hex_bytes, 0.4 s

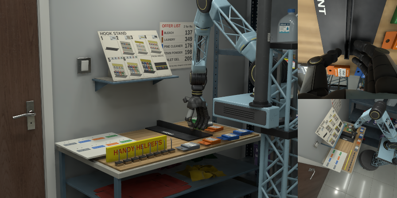R 268 583 2426, -2 100 -1, 77 2 63, 33, tips 0 -30 176, 30 27 178, 0 27 178, -30 27 178. Base. Camera 658, 0 17 98, 100 0 0

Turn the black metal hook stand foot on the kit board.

803803808800800800C8F800800800800800800800800800800800800800800800
